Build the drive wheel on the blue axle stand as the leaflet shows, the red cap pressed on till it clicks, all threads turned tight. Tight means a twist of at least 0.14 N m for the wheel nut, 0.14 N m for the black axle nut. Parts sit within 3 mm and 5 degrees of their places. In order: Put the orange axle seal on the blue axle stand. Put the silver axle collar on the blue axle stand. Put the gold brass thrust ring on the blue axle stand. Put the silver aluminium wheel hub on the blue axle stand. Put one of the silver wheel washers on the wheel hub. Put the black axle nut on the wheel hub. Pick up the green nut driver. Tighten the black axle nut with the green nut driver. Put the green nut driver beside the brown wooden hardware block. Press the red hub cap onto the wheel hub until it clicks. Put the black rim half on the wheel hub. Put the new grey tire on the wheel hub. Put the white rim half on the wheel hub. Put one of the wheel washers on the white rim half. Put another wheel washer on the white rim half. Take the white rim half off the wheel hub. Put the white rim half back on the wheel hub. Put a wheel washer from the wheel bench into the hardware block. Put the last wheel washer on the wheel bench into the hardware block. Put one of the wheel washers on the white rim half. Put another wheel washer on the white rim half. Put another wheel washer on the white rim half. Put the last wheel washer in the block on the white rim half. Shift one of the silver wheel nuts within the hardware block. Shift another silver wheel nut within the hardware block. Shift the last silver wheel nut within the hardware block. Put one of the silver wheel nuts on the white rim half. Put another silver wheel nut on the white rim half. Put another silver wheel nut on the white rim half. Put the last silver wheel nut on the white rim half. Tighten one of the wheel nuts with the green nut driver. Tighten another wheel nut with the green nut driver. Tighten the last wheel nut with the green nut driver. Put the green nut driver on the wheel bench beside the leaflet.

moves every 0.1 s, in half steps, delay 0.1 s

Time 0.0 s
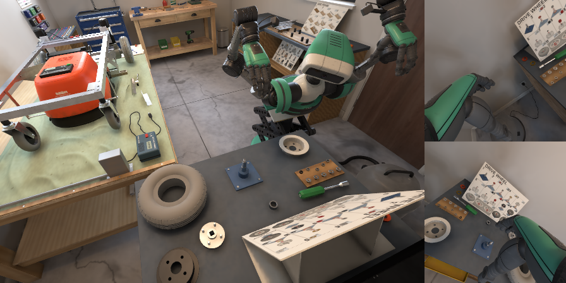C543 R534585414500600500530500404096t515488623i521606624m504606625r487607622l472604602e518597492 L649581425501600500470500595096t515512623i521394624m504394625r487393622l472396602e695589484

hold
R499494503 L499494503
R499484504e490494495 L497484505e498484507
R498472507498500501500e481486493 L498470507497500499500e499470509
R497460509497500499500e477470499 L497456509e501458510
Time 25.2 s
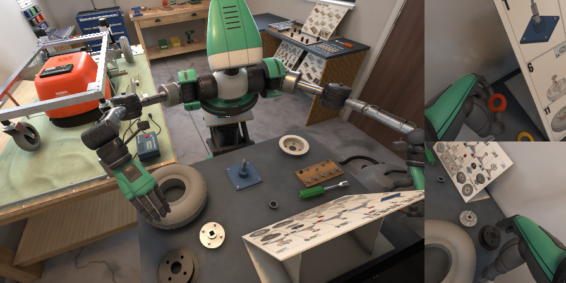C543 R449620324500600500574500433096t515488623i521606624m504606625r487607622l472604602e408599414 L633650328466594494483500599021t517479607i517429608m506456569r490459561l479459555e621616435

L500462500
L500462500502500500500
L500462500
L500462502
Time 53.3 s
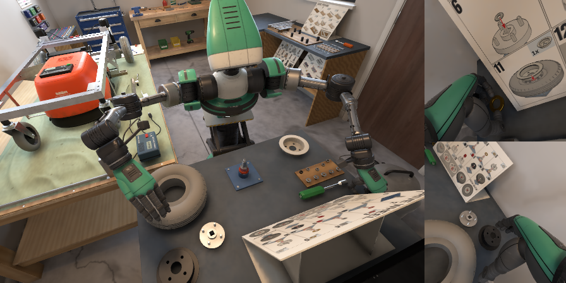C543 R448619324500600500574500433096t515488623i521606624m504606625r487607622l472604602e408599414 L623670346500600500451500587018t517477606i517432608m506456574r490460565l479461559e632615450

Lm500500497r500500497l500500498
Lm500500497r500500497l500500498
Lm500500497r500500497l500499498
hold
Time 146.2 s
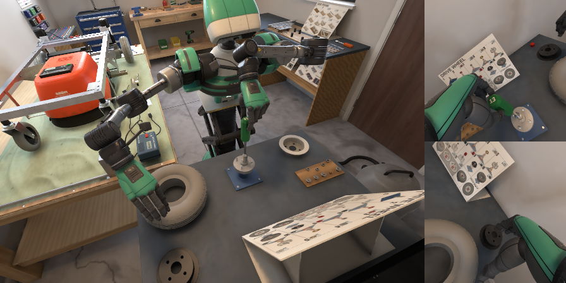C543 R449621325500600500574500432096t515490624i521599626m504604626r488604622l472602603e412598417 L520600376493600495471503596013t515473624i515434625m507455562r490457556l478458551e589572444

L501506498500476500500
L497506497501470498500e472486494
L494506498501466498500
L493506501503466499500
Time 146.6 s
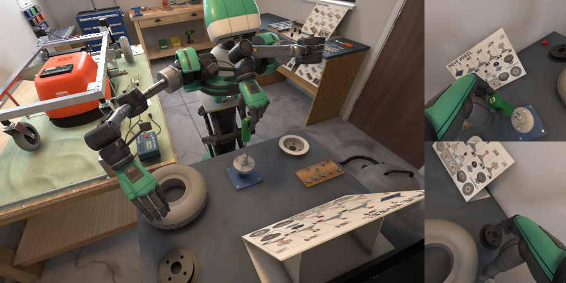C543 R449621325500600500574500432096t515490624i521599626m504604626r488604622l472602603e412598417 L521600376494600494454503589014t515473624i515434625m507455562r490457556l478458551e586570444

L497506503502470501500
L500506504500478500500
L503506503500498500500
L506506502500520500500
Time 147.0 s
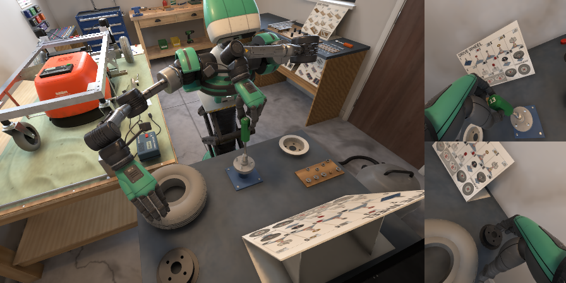C543 R449622325500600500574500432096t515490624i521599626m504604626r488604622l472602603e412598417 L520600376495600493439503579014t515473624i515434625m507455562r490457556l478458551e580568443

L507506499500534500500
L503506497501538498500
L500506496501540498500
L497506497500536500500
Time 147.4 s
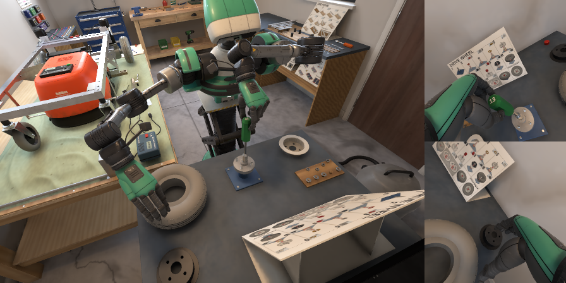C543 R449621325500600500574500432096t515490624i521599626m504604626r488604622l472602603e412598417 L521600376494600494458503591014t515473624i515434625m507455562r490457556l478458551e585570444

L496506500500512500500e511502505
L495506502502484501500
L496506505502470501500
L498506504500466500500
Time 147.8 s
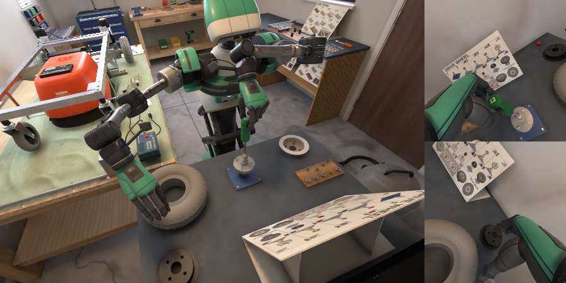C543 R449621325500600500574500432096t515490624i521599626m504604626r488604622l472602603e412598417 L520600376493600494460502592014t515473624i515434625m507455562r490457556l478458551e587570444

L501506503501468498500
L504506500503474499500
L503508499502496501500
L501508498500518500500
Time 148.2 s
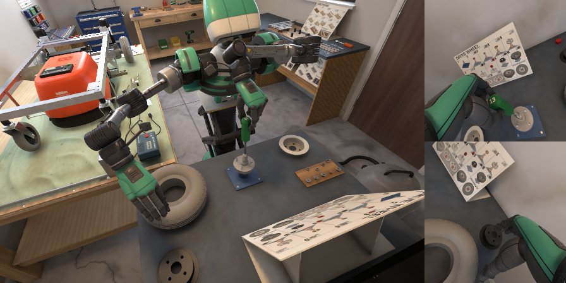C543 R449622325500600500574500432096t515490624i521599626m504604626r488604622l472602603e412598417 L521600376495600493443503582014t515473624i515434625m507455562r490457556l478458551e581569443

L500510500500532500500
L500510500501532498500t500485496e527508507
L500510500501522498500e519504506
hold
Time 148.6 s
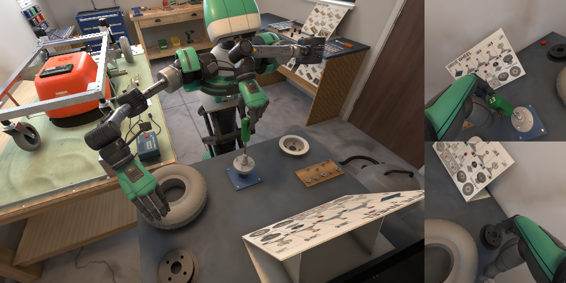C543 R449621325500600500574500432096t515490624i521599626m504604626r488604622l472602603e412598417 L521600376494600494460503592013t515473624i515434625m507455562r490457556l478458551e586570444

hold
hold
L500504500
L500498500
L501496498
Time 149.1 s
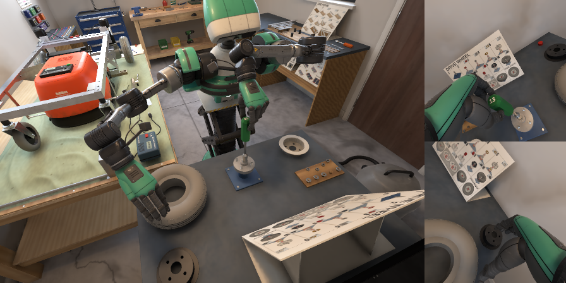C543 R449622325500600500574500432096t515490624i521599626m504604626r488604622l472602603e412598417 L520600376494600494462503592013t515473624i515434625m507455562r490457556l478458551e587570444

L503494499500500500500
L502494501500492500500
L501496503500484500500
L499498502500478500500
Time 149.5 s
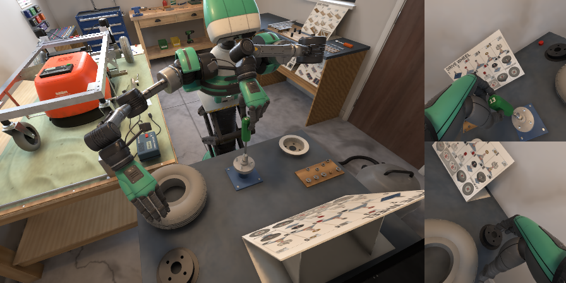C543 R449622324500600500574500432096t515490624i521599626m504604626r488604622l472602603e412598417 L521600376494600494460503592014t514473624i515434625m507455562r490457556l478458551e586570444

L500500500500476500500
L500500500500478500500
L500500500500482500500
L500500500
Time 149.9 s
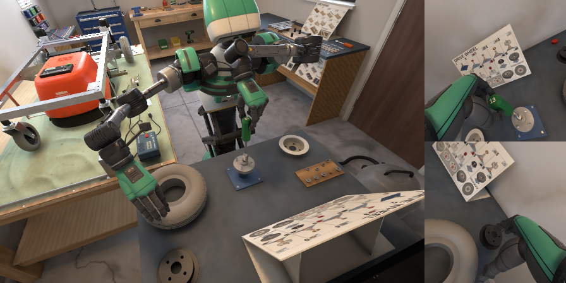C543 R449622324500600500574500432096t515490624i521599626m504604626r488604622l472602603e412598417 L521600376495600493446503584014t514473624i515434625m507455562r490457556l478458551e582569443

L499504502
L499506502
L502506501
L500506500500508500500
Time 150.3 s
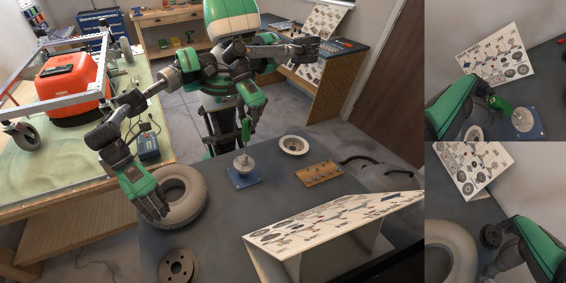C543 R449622324500600500574500432096t515490624i521599626m504604626r488604622l472602603e412598417 L521600376495600493442503582014t514473624i515434625m507455562r490457556l478458551e581569443

L500506500500516500500
L500506500500520500500
L502506501502520501500
L502506501502520501500e521504507
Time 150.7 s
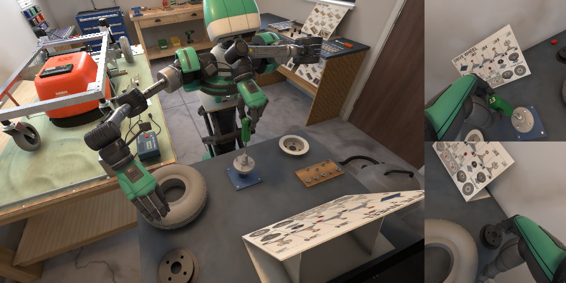C543 R449622325500600500574500432096t515490624i521599626m504604626r488604622l472602603e412598417 L521600376495600493450503586013t514473624i515434625m507455562r490457556l478458551e583570443

L500506500500520500500
L500506500501520498500
L499506502501520498500
L500508500500518500500
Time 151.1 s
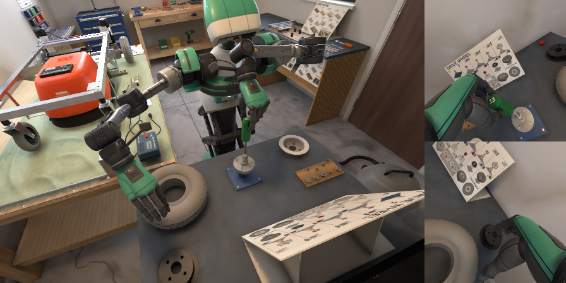C543 R449622325500600500574500432096t515490624i521599626m504604626r488604622l472602603e412598417 L521600376494600494462503592013t514473624i515434625m507455562r490457556l478458551e587570444

L500510500500516500500
hold
L500510500
hold
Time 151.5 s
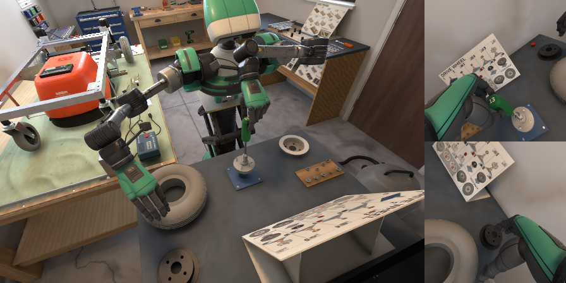C543 R449621325500600500574500432096t515490624i521599626m504604626r488604622l472602603e412598417 L521600376493600495471503596013t514473624i515434625m507455562r490457556l478458551e589571445

hold
L500504500502492501500
L500496500502484501500
L500488500500478500500
L500482500500478500500
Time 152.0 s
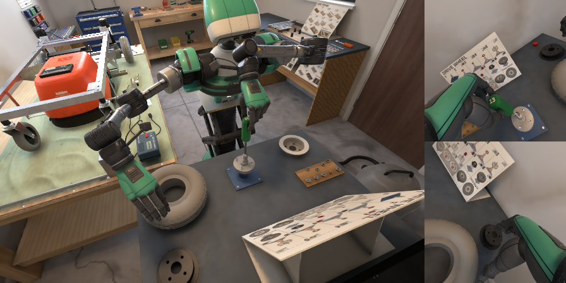C543 R449622325500600500574500432096t515490624i521599626m504604626r488604622l472602603e412598417 L521600376493600495466502594014t514473624i515434625m507455562r490457556l478458551e588571444

L504482500500482500500
L511488500500490500500
L519494497
L521496496500498500500
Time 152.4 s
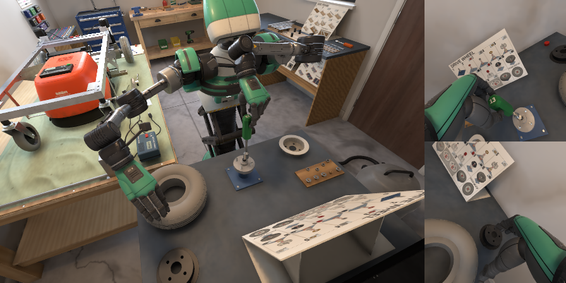C543 R449622324500600500574500432096t515490624i521599626m504604626r488604622l472602603e412598417 L522597376494600494455503589014t514473624i515434625m507455562r490457556l478458551e585569444

Le507494505
L504498500
hold
hold
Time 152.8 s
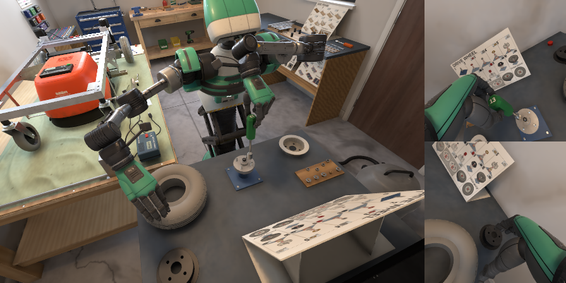C543 R449621324500600500574500432096t515490624i521599626m504604626r488604622l472602603e412598417 L524597375494600494454503589014t514473624i515434625m507455562r490457556l478458551e587568445

L495500502500488500500t502485496
L488500502500476500500
L484500502501470498500
L481500503501466498500e456480496
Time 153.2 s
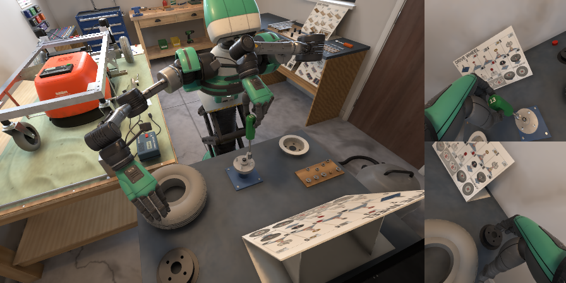C543 R449622324500600500574500432096t515490624i521599626m504604626r488604622l472602603e412598417 L524597376494600493447502585014t514473624i515434625m507455562r490457556l478458551e584568444

L481500503500466500500e452468501
L486500503500468500500e452470501
L490506502500478500500e469482502
L495514502500490500500e486490503
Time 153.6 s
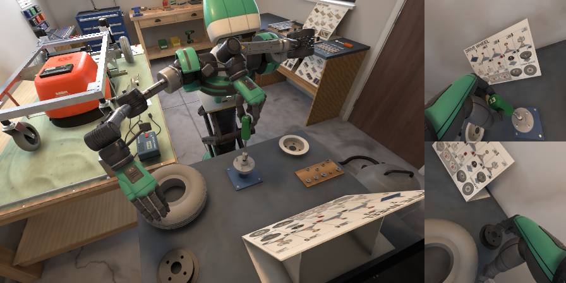C543 R449622324500600500574500432096t515490624i521599626m504604626r488604622l472602603e412598417 L520597376496600493429503570014t515473624i515434625m507455562r490457556l478458551e574563444

L499510502500496500500
hold
L500498500
hold
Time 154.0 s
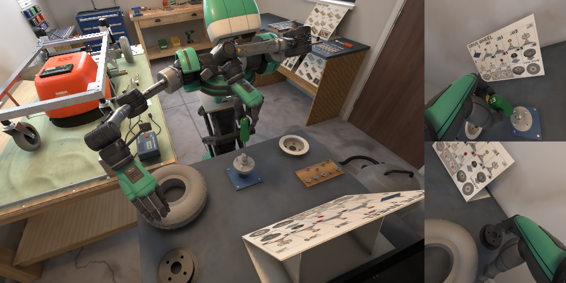C543 R449622324500600500574500432096t515490624i521599626m504604626r488604622l472602603e412598417 L520599376497600492425503566014t515473624i515434625m507455562r490457556l478458551e572562444

hold
hold
L502502501500486500500
L504504502500472500500
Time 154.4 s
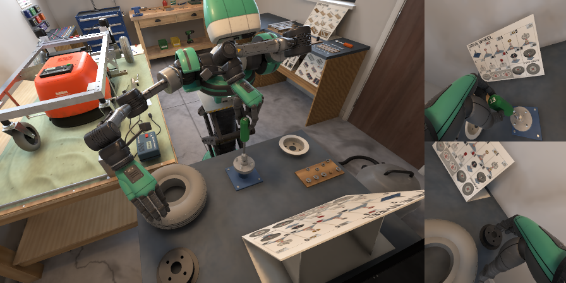C543 R449622324500600500574500432096t515490624i521599626m504604626r488604622l472602603e412598417 L519599376497600492425503566014t515473624i515434625m507455562r490457556l478458551e572562444

L502506501500478500500
L500506500
L500506500500506500500
L500508500500514500500
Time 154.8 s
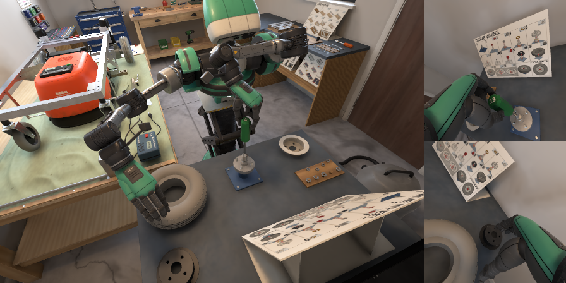C543 R449622324500600500574500432096t515490624i521599626m504604626r488604622l472602603e412598417 L520600376498600492417503556014t515473624i515434625m507455562r490457556l478458551e569562444

L500508500500520500500
L499506502500520500500
L499506502503520499500
L499508502503520499500
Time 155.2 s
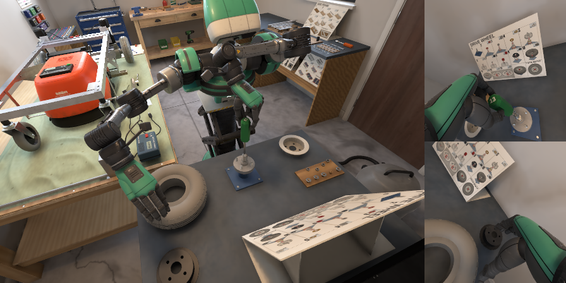C543 R449622325500600500574500432096t515490624i521599626m504604626r488604622l472602603e412598417 L520600376497600491424503565013t515473624i515434625m507455562r490457556l478458551e572562444

L500508500500522500500
L500508500500522500500e522498505
L500510500500518500500
L499510502500516500500
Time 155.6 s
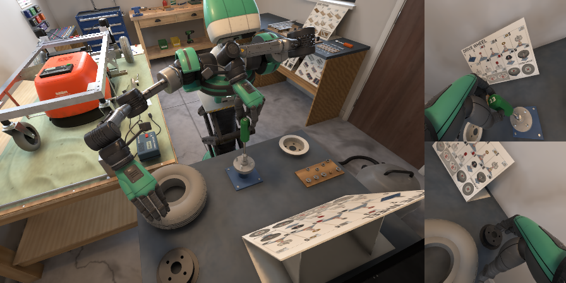C543 R449622325500600500574500432096t515490624i521599626m504604626r488604622l472602603e412598417 L520600376496600492434503575013t515473624i515434625m507455562r490457556l478458551e577562445

hold
hold
hold
L503508499503494499500
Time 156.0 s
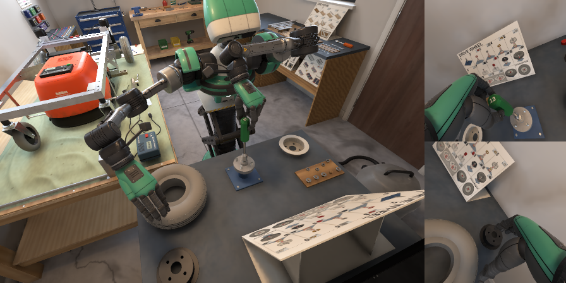C543 R449622325500600500574500432096t515490624i521599626m504604626r488604622l472602603e412598417 L520600376495600492439503579013t515473624i515434625m507455562r490457556l478458551e579562445

L504506500503486499500
L501506498502476501500
L498506495502470501500
L494506498500466500500
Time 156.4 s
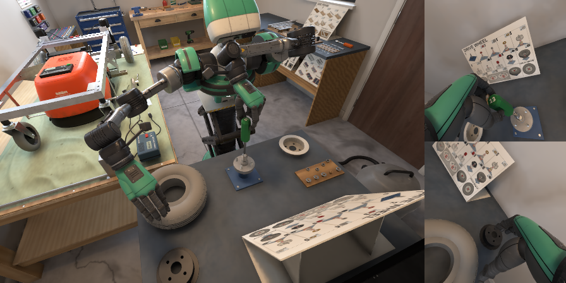C543 R449622325500600500574500432096t515490624i521599626m504604626r488604622l472602603e412598417 L520600376496600492429503571013t515473624i515434625m507455562r490457556l478458551e576562444

L496506500501466498500
L498506504501470498500
L500506504502478501500
L503506503500498500500
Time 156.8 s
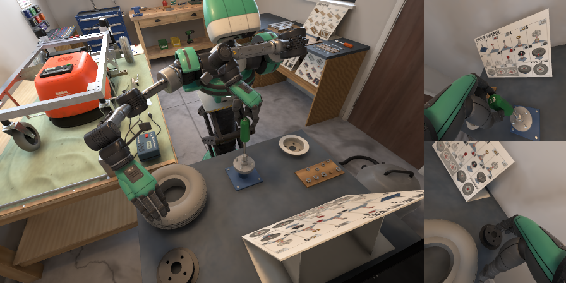C543 R449622325500600500574500432096t515490624i521599626m504604626r488604622l472602603e412598417 L520600376498600491416503553013t515473624i515434625m507455562r490457556l478458551e568563443

L506506502500520500500
L504506500500534500500e540496508
L503506497502540501500
L499506497500540500500
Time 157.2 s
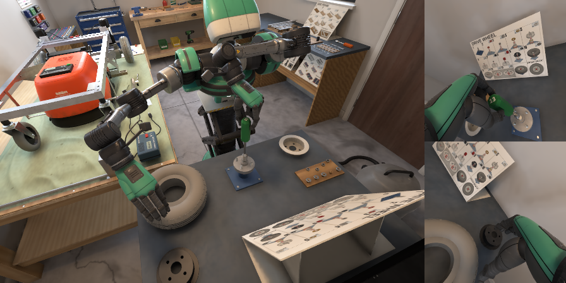C543 R449622325500600500574500432096t515490624i521599626m504604626r488604622l472602603e412598417 L520600376497600492424503565013t515473624i515434625m507455562r490457556l478458551e572562444

L496506498500536500500
L496506500500512500500
L497506501502484501500
L497506503503470499500
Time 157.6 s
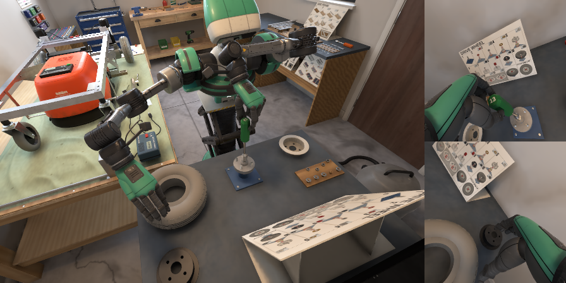C543 R449621325500600500574500432096t515490624i521599626m504604626r488604622l472602603e412598417 L520600376495600492434503575013t515473624i515434625m507455562r490457556l478458551e577563445

L498506504501468498500
L503506503500468500500e469496495
L506506501500474500500
L503508499502496501500
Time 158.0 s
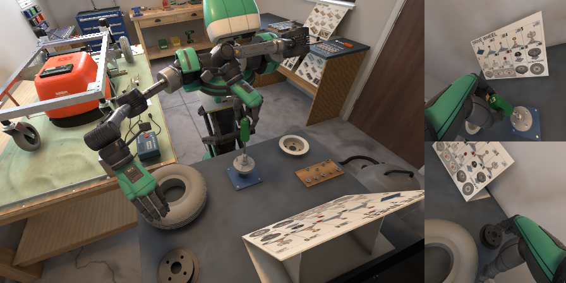C543 R449622325500600500574500432096t515490624i521599626m504604626r488604622l472602603e412598417 L520600376497600491419503558013t515473624i515434625m507455562r490457556l478458551e571562444

L499508497502518501500
L498510499500532500500
L500512500500532500500
L500512500501522498500
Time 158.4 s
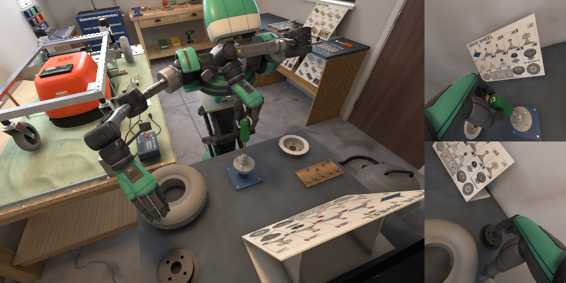C543 R449622325500600500574500432096t515490624i521599626m504604626r488604622l472602603e412598417 L520600376496600492427503568013t515473624i515434625m507455562r490457556l478458551e573562444

L500510500
hold
hold
L500504500
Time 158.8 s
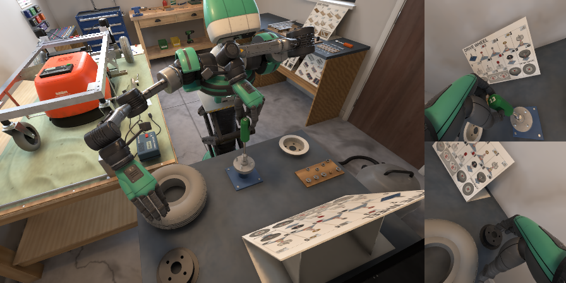C543 R449622325500600500574500432096t515490624i521599626m504604626r488604622l472602603e412598417 L520600376496600492431504572013t516473624i515434625m507455562r490457556l478458551e576562444

L500498500
L500496500
L500494500
L500494500500492500500
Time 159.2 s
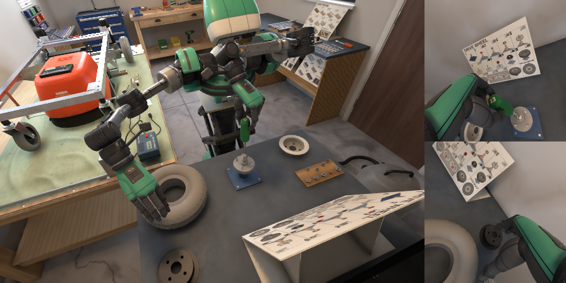C543 R449622324500600500574500432096t515490624i521599626m504604626r488604622l472602603e412598417 L520600376497600493431503573014t515473624i515434625m507455562r490457556l478458551e575562444

L500496500500484500500
L500500500500478500500
L500500500500476500500e475496498
L500500500500478500500t500485496
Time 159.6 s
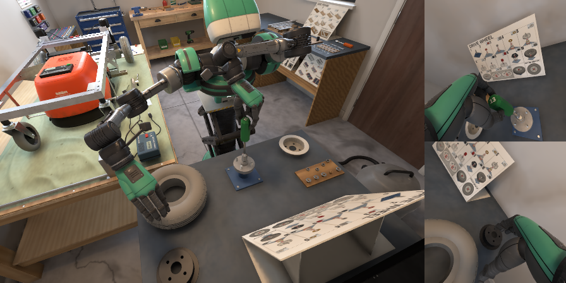C543 R449621324500600500574500432096t515490624i521599626m504604626r488604622l472602603e412598417 L520600376497600492423503564014t515473624i515434625m507455562r490457556l478458551e572562444

L499500502500482500500
L502502501
L502504501
L500504500
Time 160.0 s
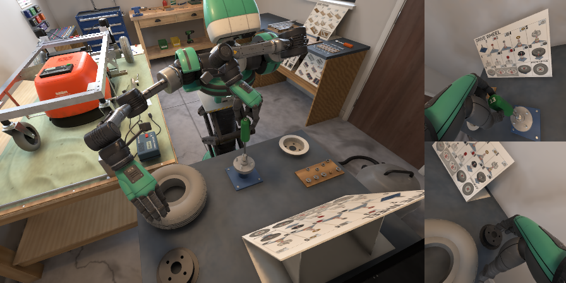C543 R449622324500600500574500432096t515490624i521599626m504604626r488604622l472602603e412598417 L520600376498600492417503556014t514473624i515434625m507455562r490457556l478458551e568562444

L500504500
L499504502500508500500
L499502502500514500500
L501500503500518500500
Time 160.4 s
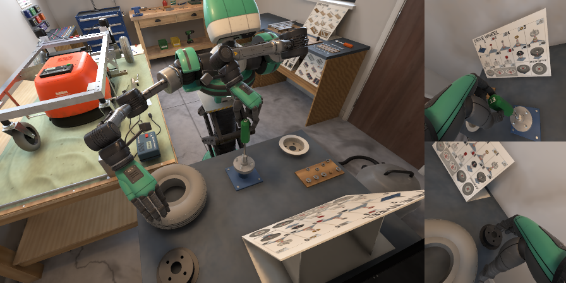C543 R449622324500600500574500432096t515490624i521599626m504604626r488604622l472602603e412598417 L520601376498600492419503558014t514473624i515434625m507455562r490457556l478458551e569562443

L502498501500520500500
L499498502499520502500
L499498502499520502500
L499498502500520500500
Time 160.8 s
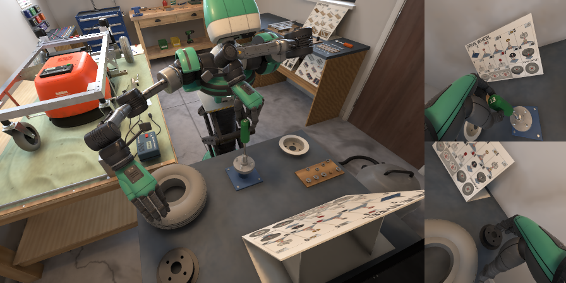C543 R449622324500600500574500432096t515490624i521599626m504604626r488604622l472602603e412598417 L520601376496600492428503569014t514473624i515434625m507455562r490457556l478458551e574563444

L500500500500520500500
L500502500500516500500e518496508
L499502502500514500500
hold
